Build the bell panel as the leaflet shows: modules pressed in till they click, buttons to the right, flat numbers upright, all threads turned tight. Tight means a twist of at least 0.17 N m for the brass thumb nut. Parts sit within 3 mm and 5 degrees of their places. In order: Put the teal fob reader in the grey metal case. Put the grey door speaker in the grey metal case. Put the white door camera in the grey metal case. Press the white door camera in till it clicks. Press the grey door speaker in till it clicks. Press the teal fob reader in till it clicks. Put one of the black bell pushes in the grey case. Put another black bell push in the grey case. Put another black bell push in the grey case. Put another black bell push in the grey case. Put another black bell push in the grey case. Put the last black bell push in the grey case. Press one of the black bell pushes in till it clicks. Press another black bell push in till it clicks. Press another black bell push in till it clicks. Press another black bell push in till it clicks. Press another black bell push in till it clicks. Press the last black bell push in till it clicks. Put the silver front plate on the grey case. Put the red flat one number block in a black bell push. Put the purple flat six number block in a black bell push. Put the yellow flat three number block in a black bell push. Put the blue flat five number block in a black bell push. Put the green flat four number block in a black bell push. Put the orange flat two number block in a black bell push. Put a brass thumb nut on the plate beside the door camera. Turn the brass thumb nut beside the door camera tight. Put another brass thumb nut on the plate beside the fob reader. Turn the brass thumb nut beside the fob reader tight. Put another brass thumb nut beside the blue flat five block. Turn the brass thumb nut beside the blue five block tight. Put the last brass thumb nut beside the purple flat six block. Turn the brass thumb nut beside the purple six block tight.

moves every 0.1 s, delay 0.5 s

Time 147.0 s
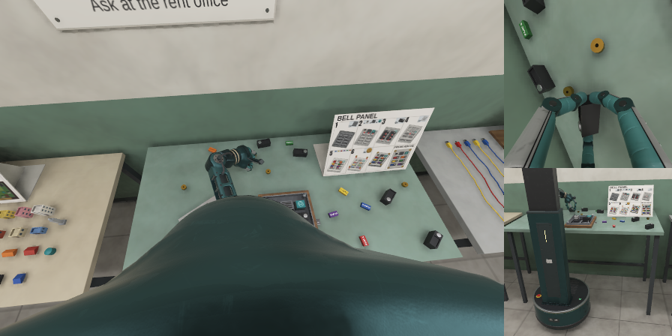C562 R498691358534588533429547448047t500489653i510506653m436537652e490645270 E493562

R500512492512508496500
R500508496506505498500
hold
hold
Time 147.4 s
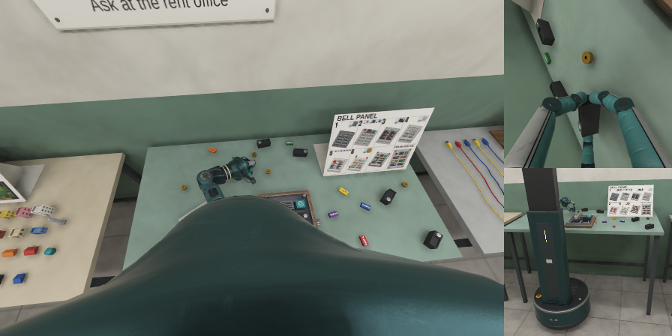C562 R499692352553569549427567484047t500489653i510506653m436537652e488646265 E493562

hold
hold
hold
hold
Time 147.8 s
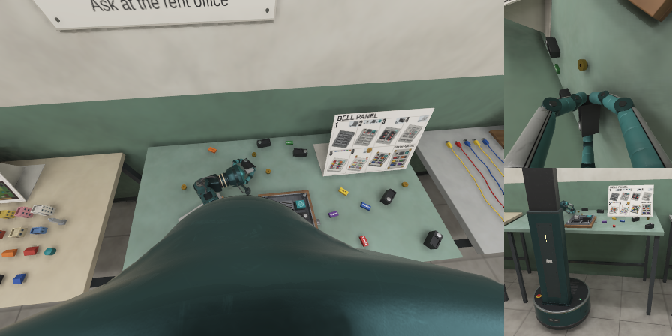C562 R500695349562558553431572502047t500489653i510506653m436537652e484644269 E493562

R500504500
R501507500
R500508500
R500507500
hold
R500502500
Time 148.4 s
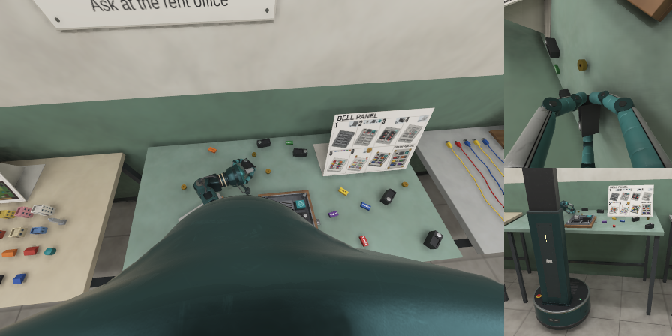C562 R500695349562559552430572502047t500489653i510506653m436537652e484644270 E493562

hold
hold
hold
Rt500487499i506503500m496502501
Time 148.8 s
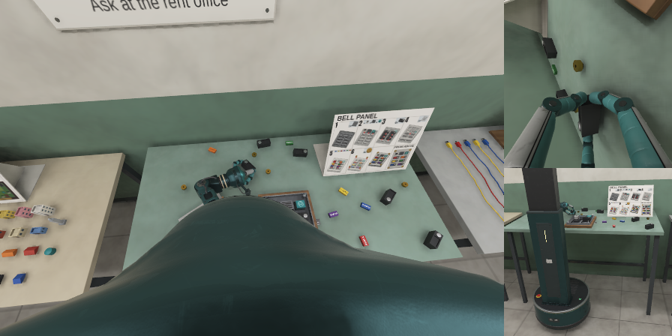C562 R500698349562559552430572502047t500489653i510506653m436537652e482643271 E493562

Rt500489498i509505500m498501502
Rt500489497i509505499m498501502
Rt500497500i505503500m495503500
Rt500503501i499499500m493504498
Rt500505502i495497501m493504498
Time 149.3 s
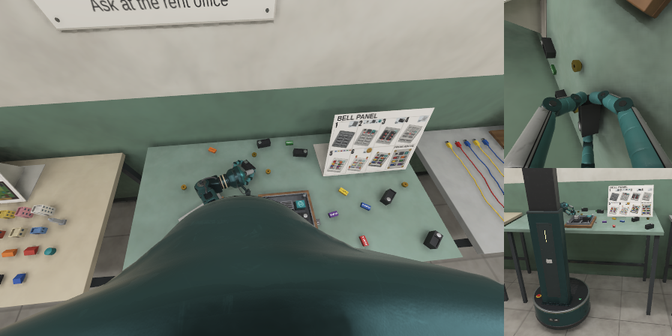C562 R500699349562559552430572502047t500489653i510506653m436537652e482643272 E493562

Rt500505501i492495501
Ri496498500
Rt500502500i500500499
hold
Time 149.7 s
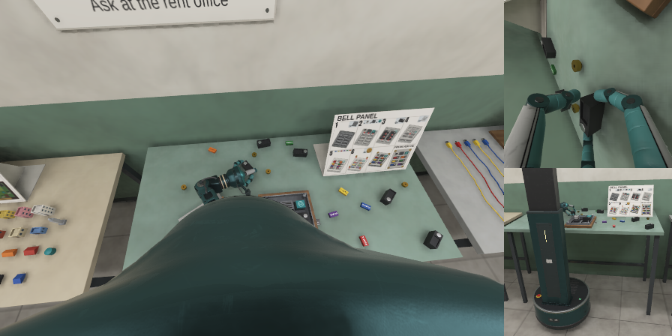C562 R500698349562559552430572502065t500477651i517510652m432539653e482643272 E493562

hold
hold
R497497498
R494494495
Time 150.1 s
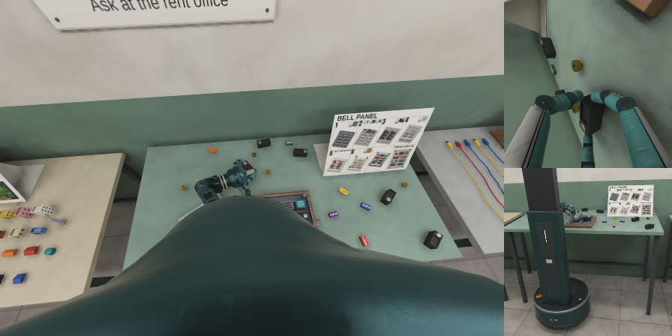C562 R500699349562559552430572502062t500483653i512507653m425543651e482643272 E493562

R491489492
R490485491
R491480492
R493479493
R495482496
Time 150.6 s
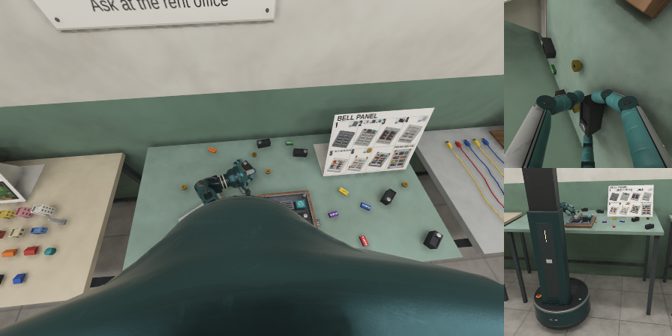C562 R499698349562559552430572502062t500484653i513508652m425543651e482643271 E493562

R497487497
R498493499
hold
R500500500
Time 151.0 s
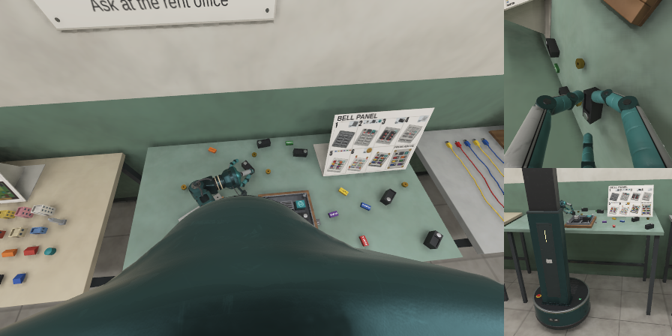C562 R495692345562559552430572502063t500484653i513508652m425543651e484645267 E493562

hold
hold
hold
hold
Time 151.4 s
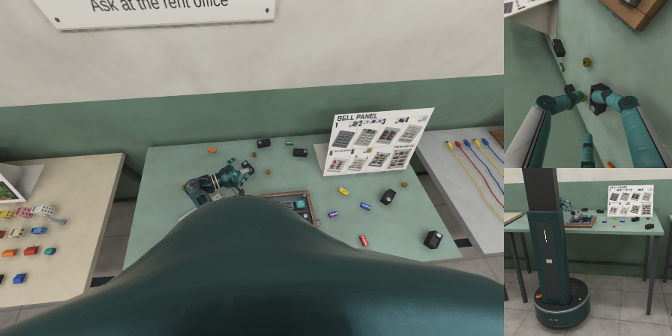C562 R494686344562559552430572502063t500484653i513508652m425543651e485645264 E493562

R500494501504507511500
R500488504508516522500
R501488510512520532500
R502494515516521538500
R503500518519522540500
R502504520521524539500
R500505520521526536500
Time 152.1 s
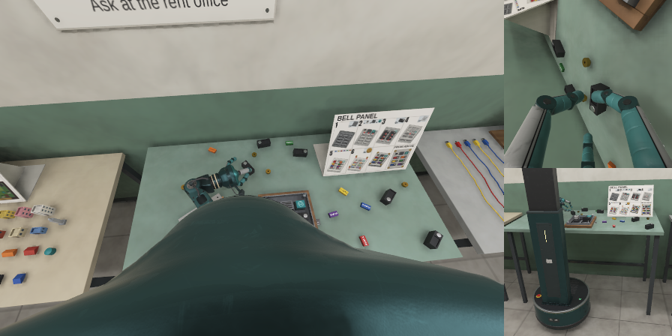C562 R494686344560561552427568506063t500484653i513508652m425543651e485645265 E493562

R498504520520528534500
R496501520519531531500
R496499520518533529500
R496498518515535528500
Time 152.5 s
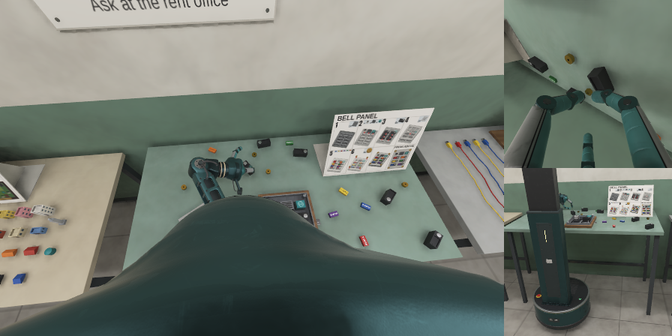C562 R494683349540576551411519540063t500484653i513508652m425543651e487645269 E493562

R497497515512537528500
R497498512507538527500
R497499509504539526500
R496499506499540526500
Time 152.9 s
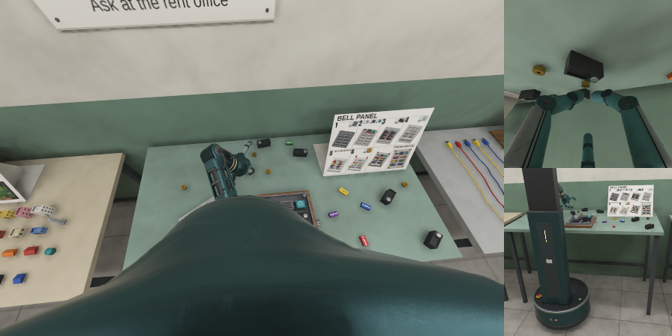C562 R493685358525575562438463570063t500484653i513508652m425543651e489644273 E493562

R496500503495540526500
R497501499490539525500
R498502496485539525500
R500503496481537526500
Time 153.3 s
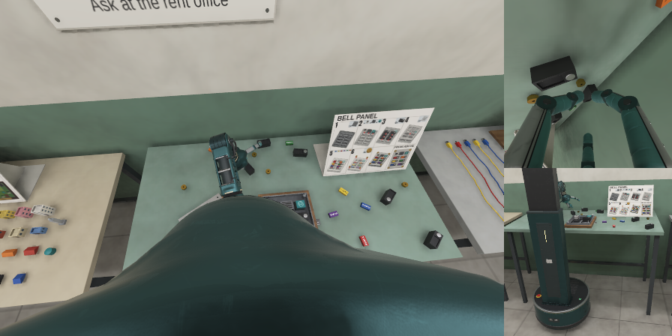C562 R491684364529574561499437578063t500484653i513508652m425543651e490641280 E493562

R503506498480534526500
R503509500485530521500
R501511501491526515500
R500508500496516508500
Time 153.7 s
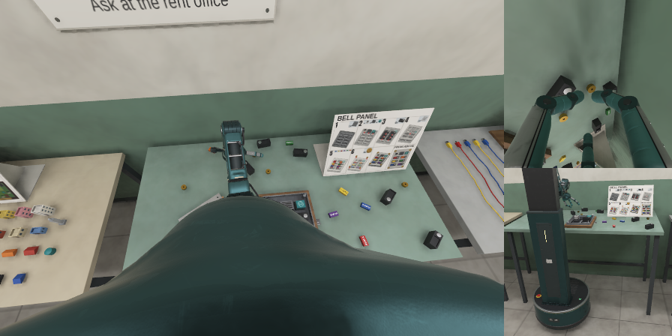C562 R490685365529588538562452562063t500484653i513508652m425543651e493637290 E493562

hold
hold
R499501500500500500500
hold
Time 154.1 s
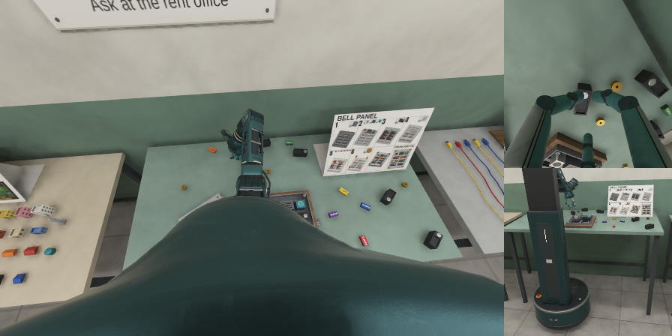C562 R490687363507600504595492529063t500484653i513508652m425543651e500630300 E493562

hold
hold
hold
Rt500504500i497498500m505497501
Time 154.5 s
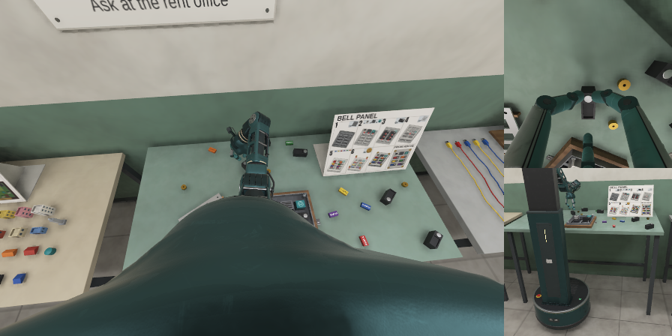C562 R490689363500600500599500515063t500484653i513508652m425543651e502629300 E493562

hold
hold
hold
hold
hold
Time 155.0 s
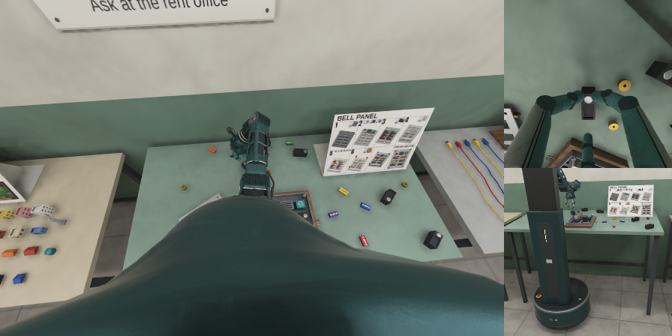C562 R489690363500600500599500515063t500484653i513508652m425543651e502629300 E493562

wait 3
R500506501
R499512502
R499515502
R500515501
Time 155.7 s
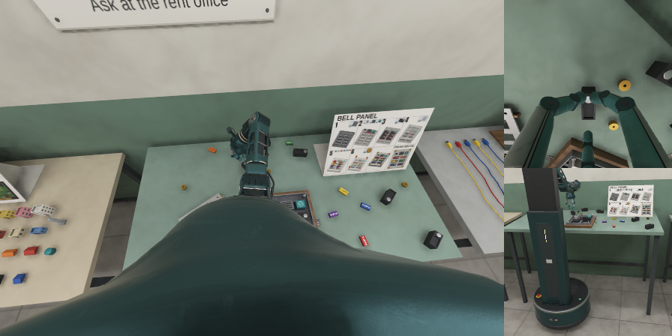C562 R489690363500600500599500515054t500488653i510506652m430540652e502629300 E493562

R501512499
R502509498
hold
hold
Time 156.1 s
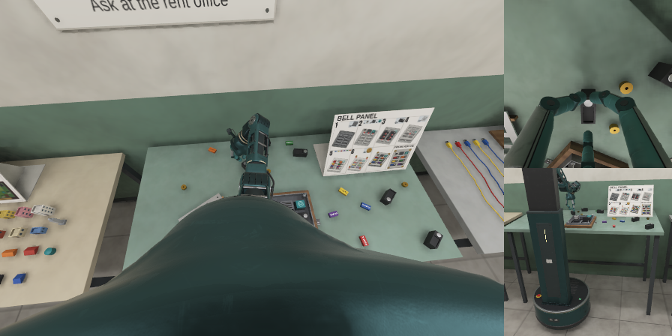C562 R489693364500600500599500515054t500488653i510506652m430540652e502629301 E493562

hold
hold
hold
Rm507496501
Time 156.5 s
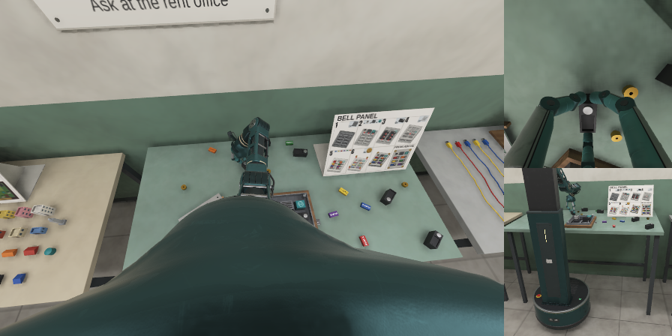C562 R490697364500600500599500515054t500488653i510506652m430540652e502628302 E493562

hold
Rm506496500
Rm506496500
Rm507496500
Rt500501499m509495500
Ri499500501m512493501
Rm516491502
